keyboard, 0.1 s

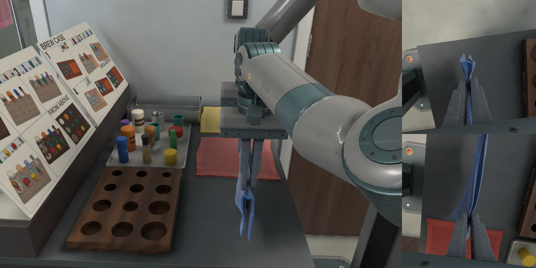R 116 416 742, 0 100 0, -100 0 3, 7. L 106 415 583, 0 100 -1, -100 0 3, 8. Base. Camera 571, 1 46 89, 100 -1 0

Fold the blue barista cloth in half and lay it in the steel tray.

R> a2 r1 L> a3 r1 w1 x1
